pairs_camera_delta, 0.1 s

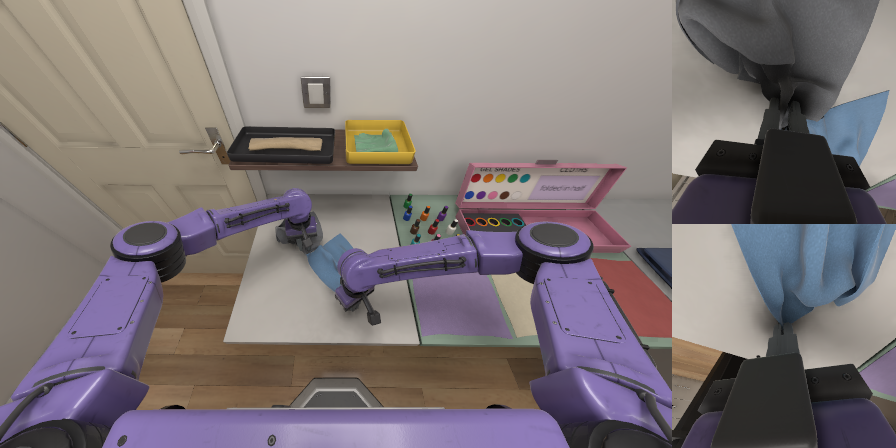R 49 235 652, 0 65 76, 82 -44 37, 2. L -111 76 792, 0 64 77, 98 -13 11, 16. Base. Head 0 50. Camera 678, 0 -64 -77

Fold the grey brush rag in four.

R: position x=+0 y=+0 z=+0 grip=+1 | L: position x=+0 y=+0 z=+0 grip=+14 | base forward=+0 left=+0 turn_left=+0.0
